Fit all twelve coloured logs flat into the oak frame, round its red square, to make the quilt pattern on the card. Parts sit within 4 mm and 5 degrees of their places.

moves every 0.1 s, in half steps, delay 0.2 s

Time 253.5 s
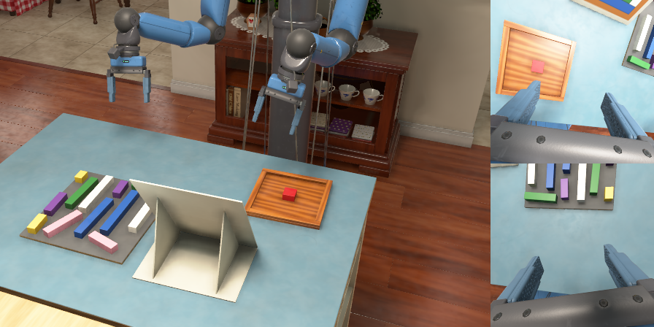C533 R422703637500592460401505510094e480675710 L527696592473595482405477523094e580668667

hold
B501496505
B502484517
B504471532
R492504500 B506461542
B507457546
B506460543
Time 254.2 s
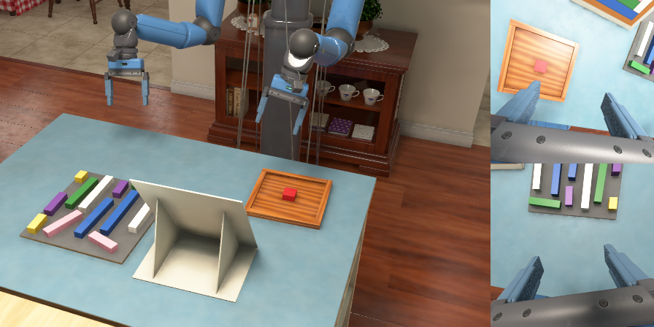C533 R422703629502592460400504503094e475675707 L529696591474594480404477517094e576668669

B505469534
B503483520
B501492511
B502487516
B504473531
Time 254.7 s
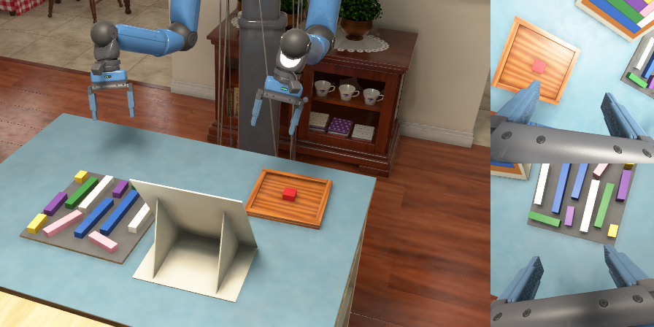C533 R416704613508592461401505490094e459675696 L527696589477595478403478505094e565668674

B506462542
B506457546
B506459543
B505468535
B503482521
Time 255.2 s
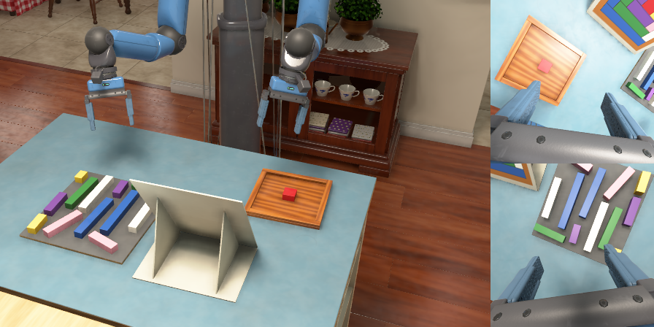C533 R416704598513592463403505477094e449675687 L529696589480595475403478492094e557668677

hold
hold
hold
hold
hold
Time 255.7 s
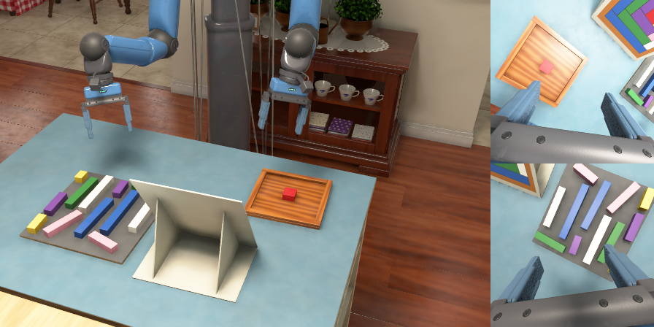C533 R418703591515592463404504472094e443675680 L532696588481595474404477487094e552668678

hold
hold
hold
hold
L503498503
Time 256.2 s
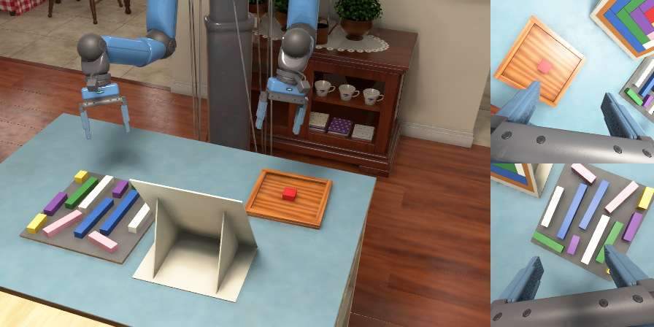C533 R416704591515592463404505472094e443675680 L529696588482595474403478487094e551668678

R499502499497494503500 L507498501500498500500
R497508492496484507500 L520496500497494500500
R501514484491472514460 L542492500494488500500
R507516479487458521460 L568488503492484503500
R511520475484446530460 L589484505489478503500
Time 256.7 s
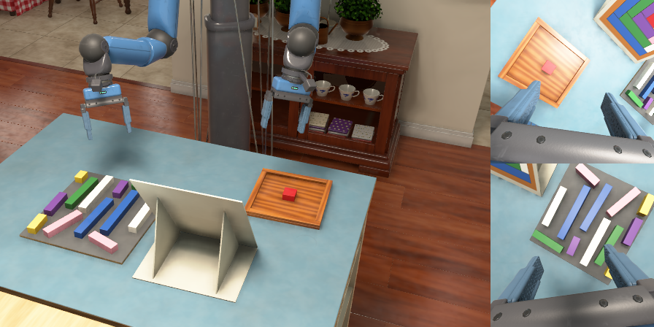C533 R417705589514591462408498461094e443675680 L535695588483594471404477483094e553669679

R510524470481440535500 L602482506489474500500
R509526469483438540500 L606482505489474500500
R507528468484436541460 L605482503487474499500
R507528468486436542465 L605482503489472497500
R507526468487438544500 L607482503487472496500
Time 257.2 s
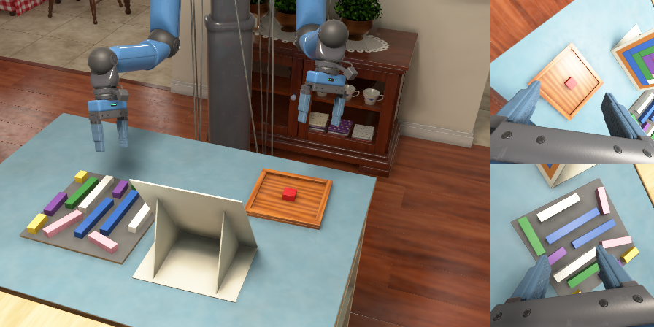C533 R419712581508589454450464422055e445675680 L563691589490590457411473464094e560672686

R507526468488438545500 L609482505487472496500
R509526469490440547500 L609482508489472494500
R507526470491440548500 L609482508489472491500
R506526469494440548500 L610482506489472491500
R506528469496442549500 L609480508489472491500
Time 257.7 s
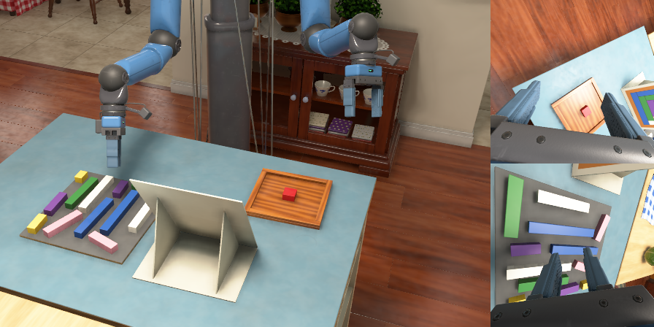C533 R421719573499585448513449415035e446675680 L589686591505585448421471446094e564672689

R507530468498444552500 L609480508490472490500
R507530470501446552500 L600482508492474489500
R507530470503446551500 L588484506493478490500
R506532472504450550500 L568488506496482493500
R506532477504456544500 L545492503497488494500
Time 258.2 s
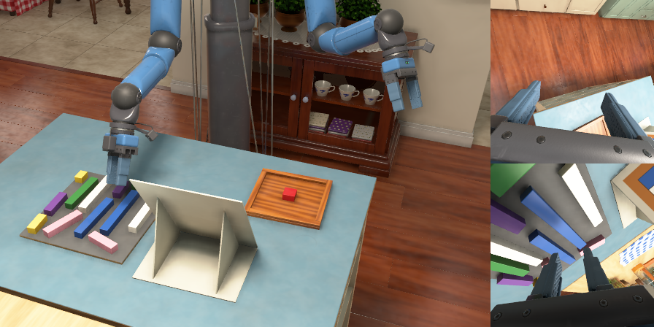C533 R423727564488582444575470441035e446674676 L618681593525579444434472431094e570671689

R504530484504468533500 L524494502499494496500
R501524490504480521500 L510496501
R500518494503490511500
hold
hold
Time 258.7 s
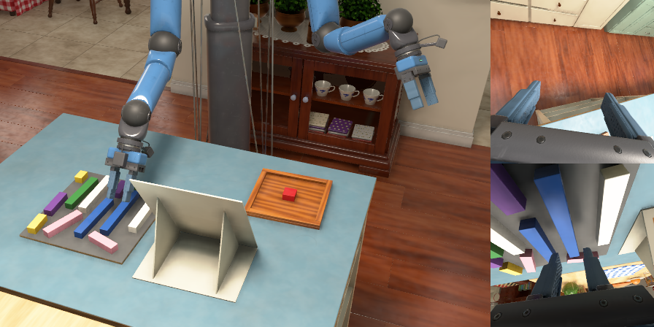C533 R424736559481579442595500468035e447673671 L628679593532577445438473426094e572671687

L499500501
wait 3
R497500500 L499500499
hold
hold
L499498501
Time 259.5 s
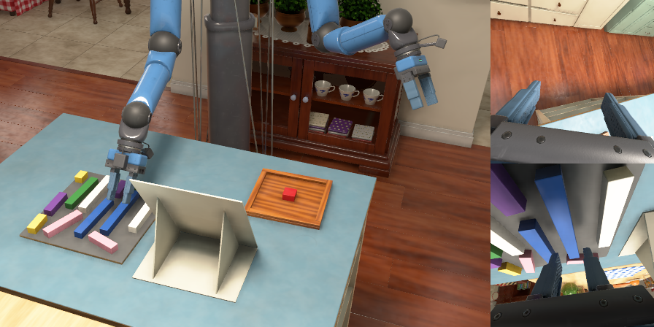C533 R424736559480579442595500468035e447673670 L627680593532577445438473426094e572671687

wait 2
R500506500
R500512500
R500518500
R500522500
R499522501
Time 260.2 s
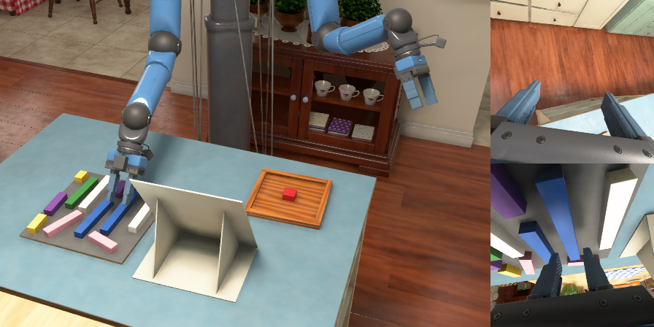C533 R424737559480579442595500468035e447673670 L627679593532577445438473426094e572671687

R499520501
R500514500
R500510500
hold
hold
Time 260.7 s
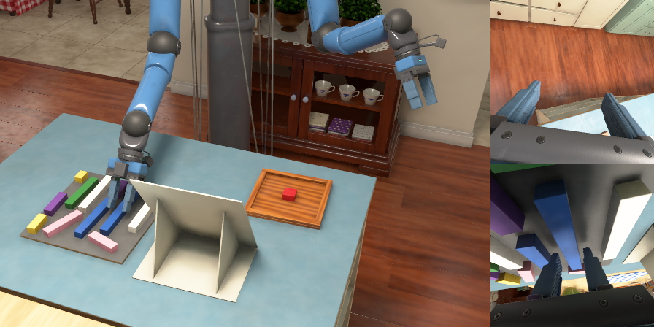C533 R424743559480579442595500468035e447672668 L627679593532577445438473426094e572671687

R500498500500500500483
hold
hold
hold
hold
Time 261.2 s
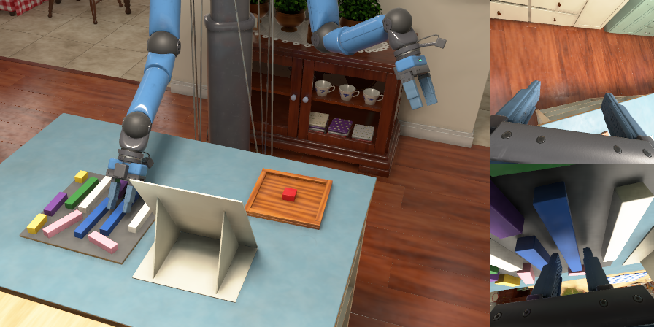C533 R424743559480579442595500468023e447672668 L627679593532577445438473426094e572671687

hold
R500496500
R501482501
R503464503500498500500
R514444511500494500500
R531432523500488500500
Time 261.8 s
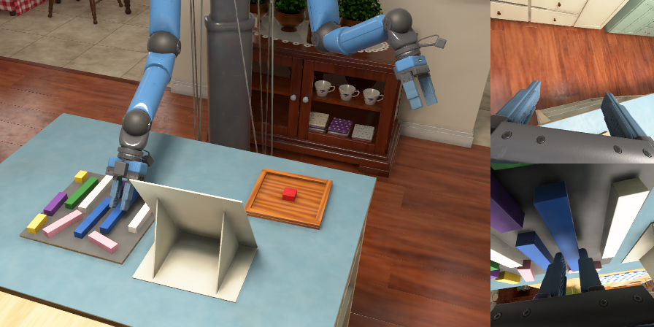C533 R424741559481579442595500468022e447672669 L627680593532577445438473426094e572671687

R558442541500476500500
R580462558500466500500
R590480565500462500500
R594492564500462500500
R596498560500462500500
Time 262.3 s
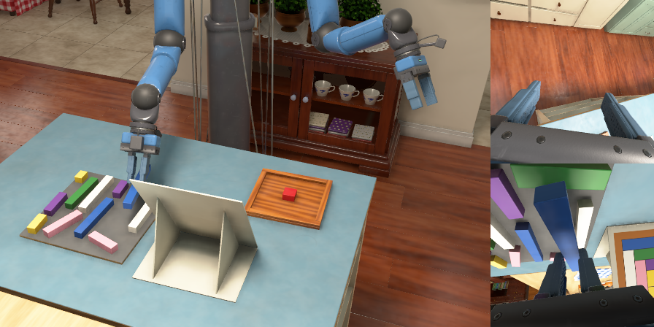C533 R438727569493579439599500488022e449675682 L627680593532577445438473426094e572671687

R597500558501460499500
R599502554501460499500
R599502551500462500500
R602502549500460500500
R603502544501460499500
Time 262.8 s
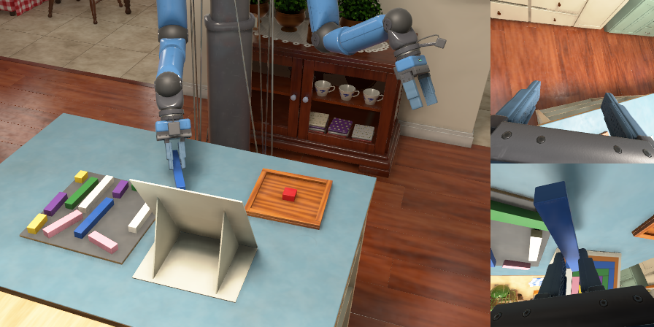C533 R464726585514580441597501524022e450676699 L627679593532577445438473426094e572671687

R604500537501460499500
R606500533501460499500
R607500529501460499500
R609502525501460499500
R612502519500462500500
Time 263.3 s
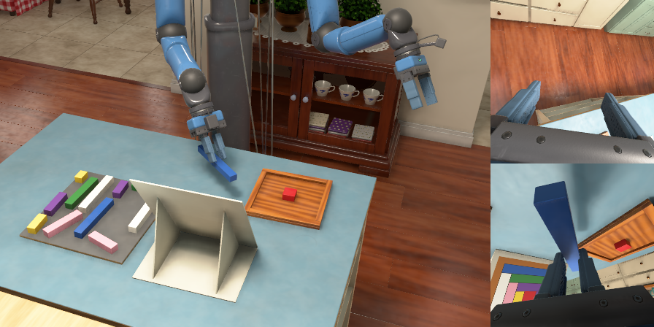C533 R493726596534580451582500557022e449676702 L627679593532577445438473426094e572671687

R612500516500462500500
R613500512501460499500
R613502509501460499500
R612506505500460500500
R610514503500462500500
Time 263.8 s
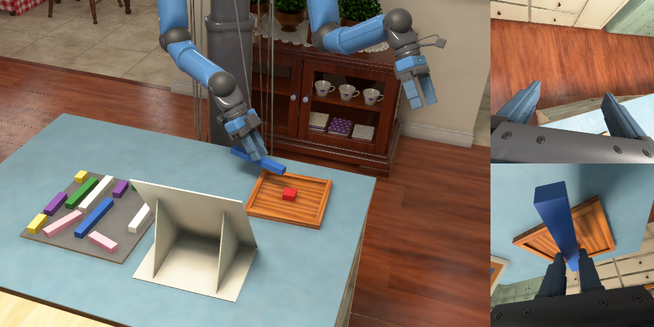C533 R523727600550580466556500583022e453676691 L627679593532577445438473426094e572671687

R595526502500468500500
R572534502500476500500
R541534502501486499500
R517528500500494500500
R504516501500498500500
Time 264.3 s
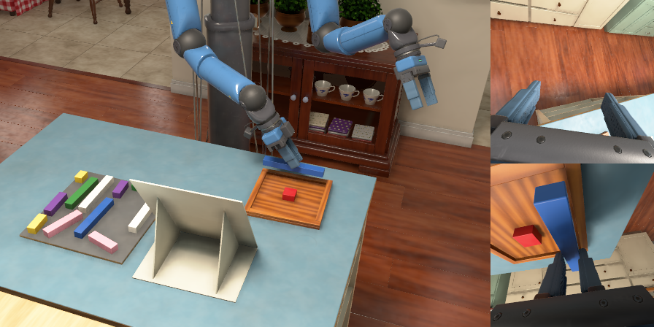C533 R548733601557580482530500595022e465673675 L627680593532577445438473426094e572671687

R501504501
R500500500
hold
hold
hold
hold
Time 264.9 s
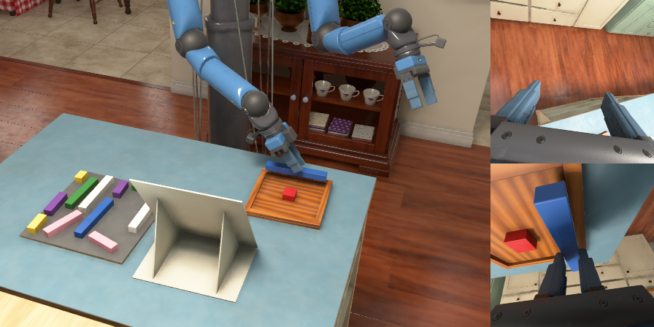C533 R549736601557580483528500596022e467672673 L627679593532577445438473426094e572671687

R501498499
hold
hold
hold
R497508500
R496516499
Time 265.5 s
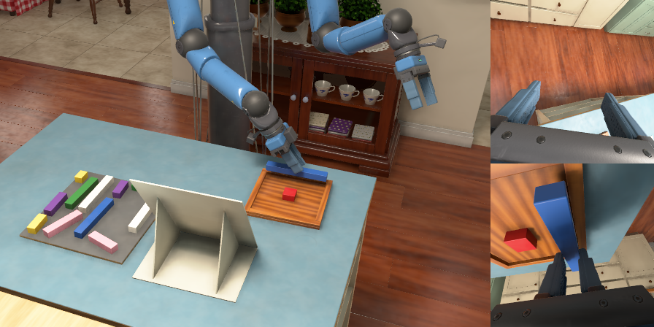C533 R549736601557580483528500596022e468672672 L627679593532577445438473426094e572671687

R497518500
R499516501
R499514501
R500510500
R503504500
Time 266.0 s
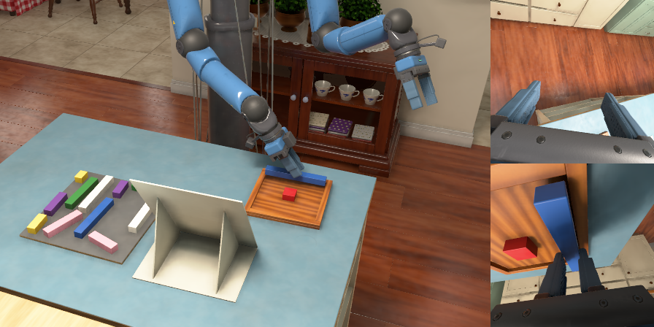C533 R548741601557580483528500596022e468671672 L627679593532577445438473426094e572671687

R503502500
R501504501
R503506503
R501508504499500499500
R500506503499500496512
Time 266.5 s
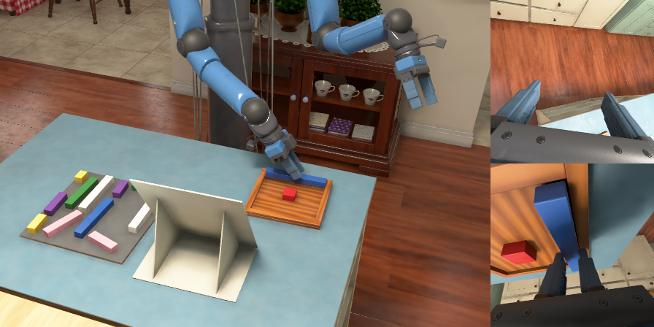C533 R549742601557580483528500596022e469671671 L627679593532577445438473426094e572671687

R499504501
hold
hold
hold
hold
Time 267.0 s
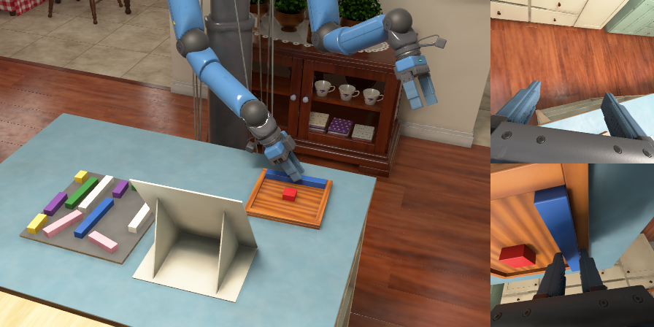C533 R549743601559579483529500596032e468671672 L627680593532577445438473426094e572671687

hold
R500500500
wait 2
R500482500
R496464499500502500500
R479448493500508500500
R458436486500514500500
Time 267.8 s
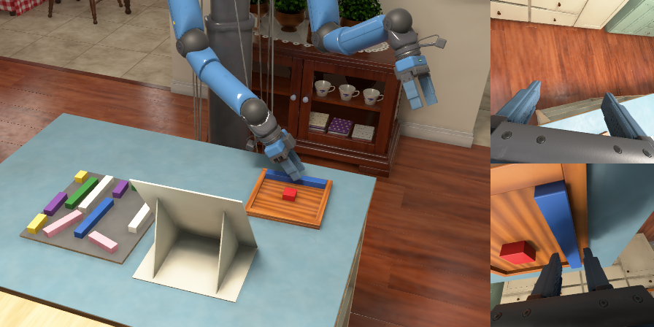C533 R549741601559579482529500596034e468671672 L627680593532577445438473426094e572671687

R434438476500522500500
R414448467500530500500
R404458463499534499500
R400466461499534499500
R398468460500534500500
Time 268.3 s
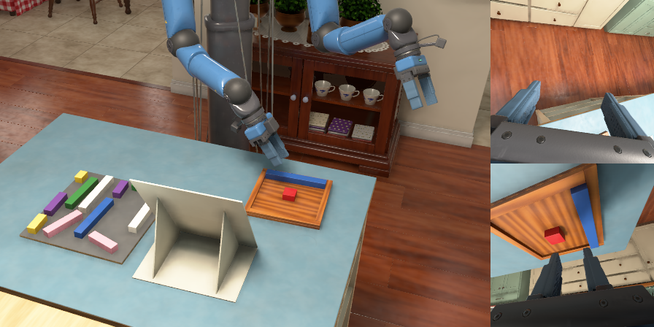C533 R532725595554579471547500588034e460674679 L627679593532577445438473426094e572671687

R397470461500536500500
R397470461500536500500
R397470461500536500500
R396470463497536500500
R396470463497536500500
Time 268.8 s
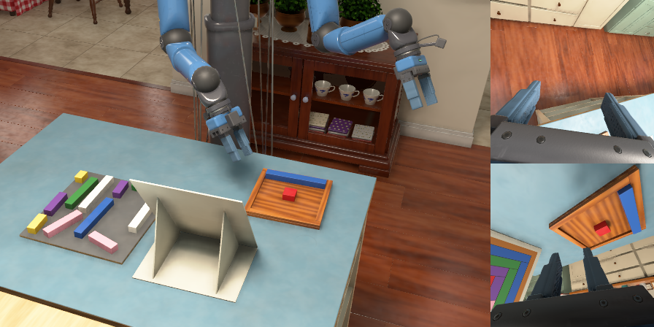C533 R504716584543578455573499568034e454676686 L627679593532577445438473426094e572671687

R396470463500536500500
R396470463500536500500
R394470461499536501500
R396468463499536501500
R394468464499536501500
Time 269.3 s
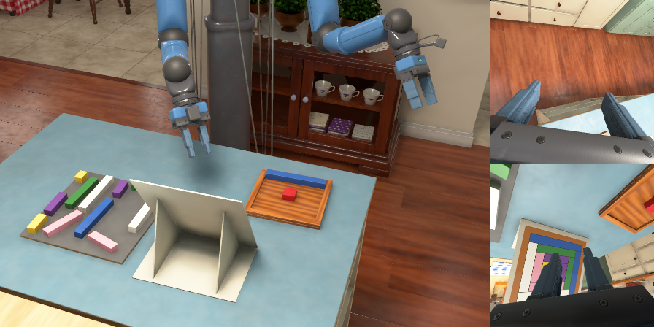C533 R476708575526578443591499541034e452676687 L627679593532577445438473426094e572671687

R394470464500536500500
R394470464500536500500
R394470464499536501500
R394468464499536501500
R394468467499536501500
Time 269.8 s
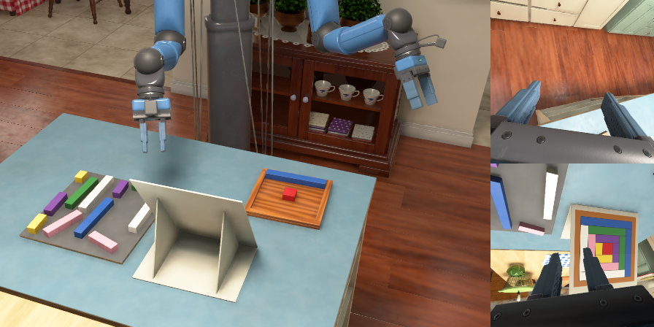C533 R444699564503577437600500505034e449674678 L627679593532577445438473426094e572671687

R395470468499534501500
R398470468500534500500
R410472474500530500500
R425476478499526501500
R446484483500520503500
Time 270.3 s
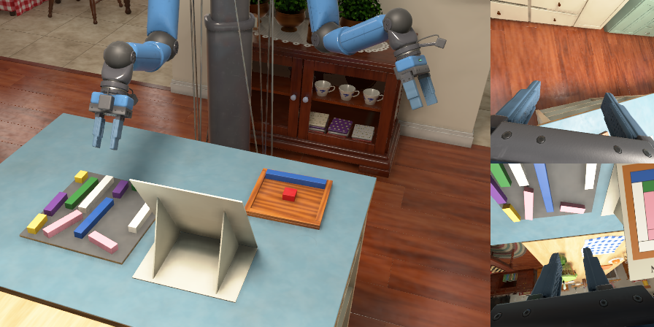C533 R418691556485577438597499476034e445672668 L627679593532577445438473426094e572671687

R465488490501512501500
R484494496500506500500
R497498500
hold
hold
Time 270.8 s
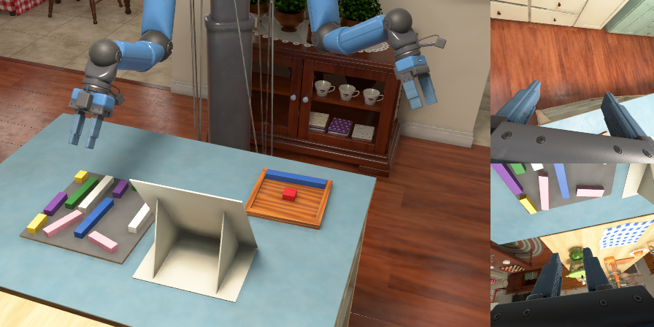C533 R408688553477577440593500463034e441669661 L627680593532577445438473426094e572671687

L500500500
R500506500 L500506500
R500516500e500516500 L500516500e499516501
R500526500e500532500 L500526500e500532500
R500536500e500540500 L500536500e500540500
R500544500e500540503 L500544500e497540503
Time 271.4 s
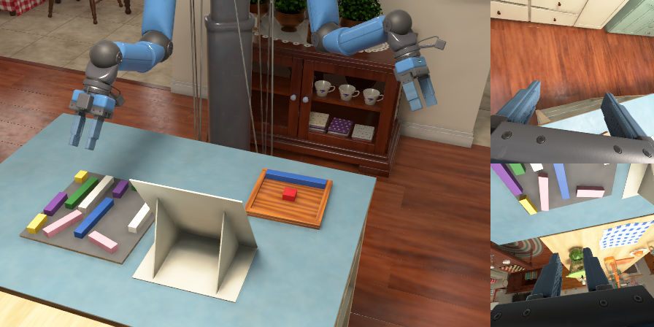C533 R408691553477577440593500463034e441672661 L627682593532577445438473426094e572674688

R500550500e501542504 L500550500500498500500e497542506
R500546500e500542503 L500546500e497542503
R500542503e501542501 L500540500e499542501
R500540503e501542501 L500538500e500540500
R500540500e500540500 L500540500e500540500
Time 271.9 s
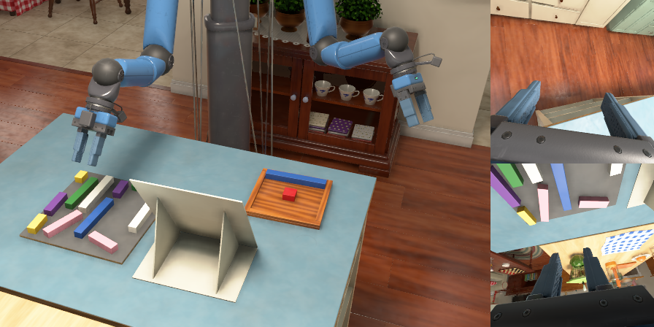C533 R408702553477577440593500463034e442681661 L627694593533577445439473426094e572683688

R500538500e500540500 L500538500e500540500
R500538500e500540500 L501538501e500540500
R500536500e500540500 L501536501e500540500
R500538500e500540500 L500538500e500540500
R500538500e500540500 L500540500e500540500
